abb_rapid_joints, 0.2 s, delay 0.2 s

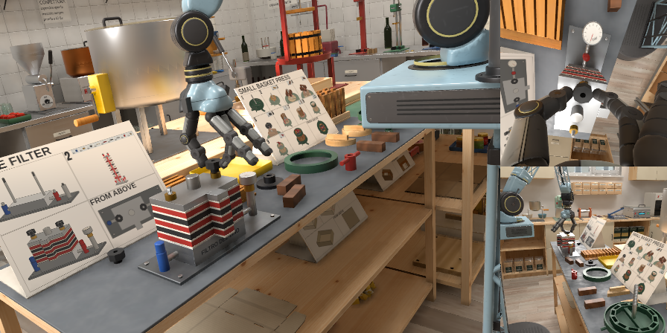R joints -15 30 19 124 -19 29 -132, 508 274 193, -1 0 -100, -100 -1 1, 34, tips 0 -31 176, 30 125 157, 0 26 178, -30 125 157. Torso joints 659. Base. Camera -110 1036 472, 54 -79 -30, -84 -52 -13
MoveAbsJ [-15.0,29.7,19.3,124.0,-19.3,29.4,-131.8], vmax, fine, tool0;
g_MoveTo 34.0;
Set_thumb [0.0,-31.0,176.0];
Set_index [30.3,124.7,156.9];
Set_middle [0.0,26.2,178.0];
Set_ring [-30.3,124.5,157.2];
Set_torso [659.3];
Set_base [0.0,0.0,0.0];

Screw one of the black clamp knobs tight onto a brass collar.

MoveAbsJ [-26.6,28.6,6.0,123.8,-6.1,28.2,-92.5], vmax, fine, tool0;
g_MoveTo 15.2;
Set_thumb [0.0,-5.2,166.7];
Set_index [30.3,112.5,166.5];
Set_middle [0.0,-4.4,164.7];
Set_ring [-30.3,113.1,166.0];
